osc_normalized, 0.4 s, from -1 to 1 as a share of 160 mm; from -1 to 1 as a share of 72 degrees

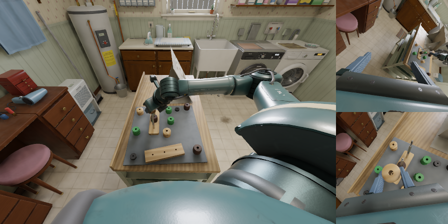R 502 -206 183, 58 11 -81, 19 -98 1, 42. L 355 413 346, 65 -41 -64, -23 -91 35, 110. Base. Head -32 44. Camera 99 -44 573, 61 -38 -70, -54 -84 0

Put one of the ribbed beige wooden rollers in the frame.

[0.002, 0.000, -0.142, 0.000, 0.000, 0.000, 0.34, 0.000, 0.000, 0.000, 0.000, 0.000, 0.000, -1.00, 0.000, 0.000, 0.000, 0.000, 0.000]
